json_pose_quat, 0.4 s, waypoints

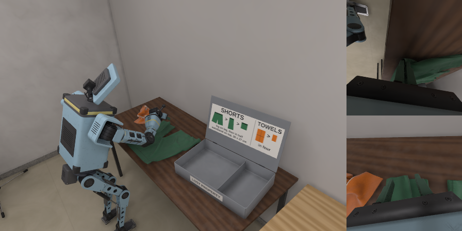R 692 -26 95, 69 19 -70, 26 -97 0, 55. L 281 32 36, 33 -46 -82, 94 5 35, 4. Base. Camera -397 -1514 1267, 52 67 -53, 75 -66 -9
{"right": {"position": [0.692, -0.026, 0.095], "rotation": [0.050, -0.915, -0.122, -0.382], "gripper": 0.055}, "left": {"position": [0.281, 0.032, 0.036], "rotation": [0.295, 0.688, 0.662, -0.044], "gripper": 0.004}, "base": [0.000, 0.000, 0.000]}

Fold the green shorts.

{"right": {"position": [0.705, -0.025, 0.064]}, "left": {"rotation": [0.295, 0.688, 0.662, -0.045], "gripper": 0.006}}
